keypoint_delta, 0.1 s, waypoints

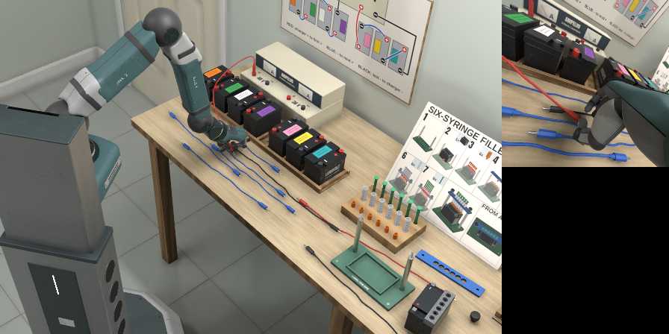R -33 1426 1606, -4 97 22, 95 -3 31, 7, tips 17 31 106, 18 64 107, 6 43 74. Base. Camera 2226, 1 68 73, 100 -2 0

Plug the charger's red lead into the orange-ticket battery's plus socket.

R497507517505503488495503489t500502499i500499499m500500500 B500500500
